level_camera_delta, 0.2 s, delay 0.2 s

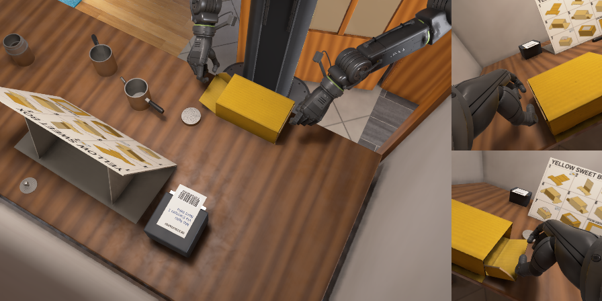R -19 909 648, 32 89 -31, -52 -11 -85, 17, tips 14 19 90, 14 59 91, 5 37 62, -8 34 56, -18 33 50. L 210 904 520, -42 91 7, 46 14 87, 16, tips 14 -19 90, 14 -60 92, 6 -36 62, -9 -34 55, -18 -33 50. Base. Camera 1758, 2 91 42, 100 -3 0

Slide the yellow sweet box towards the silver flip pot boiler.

R478520509499501502501t500500500m500500500r500500500l500500500 L503527499503495502500t500500500m500500500r500500499l501500499 B500500500
